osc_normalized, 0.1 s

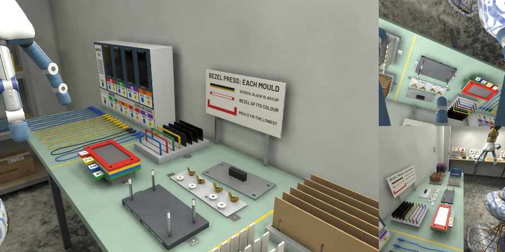R 286 -152 358, 0 0 -100, 0 100 0, 142, tips 0 -82 147, 71 41 147, -71 41 147. Base. Camera 282 -591 473, 51 79 -35, 83 -55 -2

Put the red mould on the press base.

[0.000, 0.000, 0.000, 0.000, 0.000, 0.000, -1.00, 0.000, 0.000, 0.000, 0.000, 0.000, 0.000, 0.000, 0.000, 0.000, 0.039, 0.026, 0.000]
